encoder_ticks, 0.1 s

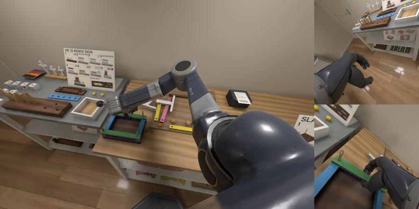R joints 23 89 -113 84 55 -80 115, 566 -160 61, 2 1 -100, 72 -70 1, 24, tips 15 27 124, 23 66 125, 5 66 125, -10 43 56, -22 42 51. L joints 87 56 -49 118 58 -102 12, 386 411 220, 0 0 -100, -99 -17 0, 32, tips 15 -23 124, 23 -70 125, 7 -70 125, -10 -40 66, -22 -39 59. Torso joints 578. Base. Head -34 46. Camera 100 -44 620, 57 -39 -72, -56 -83 0
2311,3066,768,3001,2673,1139,3362,24,15,27,124,23,66,125,5,66,125,-10,43,56,-22,42,51,3040,2688,1491,3388,2710,889,2190,32,15,-23,124,23,-70,125,7,-70,125,-10,-40,66,-22,-39,59,578,0,0,2048,1657,2572

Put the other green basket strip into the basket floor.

2311,3065,768,3001,2673,1140,3362,39,15,18,124,23,74,125,5,74,125,-10,42,59,-22,41,53,3040,2688,1491,3388,2710,889,2190,32,15,-23,124,23,-70,125,6,-71,125,-10,-40,66,-21,-39,58,578,0,0,2048,1657,2572
